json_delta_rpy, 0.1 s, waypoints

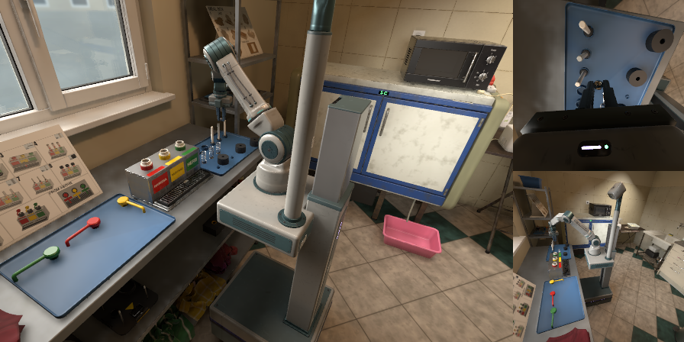R 550 -319 960, 2 -5 -100, -96 -29 0, 16. Base. Camera -289 777 1483, 41 -74 -52, -86 -51 5

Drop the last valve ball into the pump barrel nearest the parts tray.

{"arm": {"position": {"x": -7.6, "y": 79.4, "z": 11.8}, "rotation": {"roll": 0.4, "pitch": 0.4, "yaw": 3.5}, "grip": 0.00}, "base": {"forward": 0.1, "left": 0.0, "turn_left": 0.0}}
